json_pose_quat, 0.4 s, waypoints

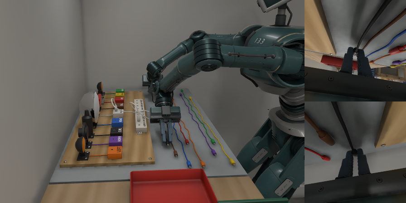R 533 -453 27, 7 -70 -71, 100 10 0, 11. L 470 224 28, -7 70 -71, -100 -10 0, 11. Base. Camera 514 1242 494, 1 -95 -30, -100 -1 0
{"right": {"position": [0.533, -0.453, 0.027], "rotation": [0.285, 0.621, 0.684, -0.257], "gripper": 0.011}, "left": {"position": [0.470, 0.224, 0.028], "rotation": [0.257, -0.685, 0.621, 0.282], "gripper": 0.011}, "base": [0.000, 0.000, 0.000]}

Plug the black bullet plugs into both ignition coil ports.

{"right": {"position": [0.524, -0.370, 0.110], "rotation": [0.210, 0.757, 0.611, -0.103], "gripper": 0.000}, "left": {"position": [0.492, 0.206, 0.112], "rotation": [0.198, -0.819, 0.525, 0.122], "gripper": 0.000}}
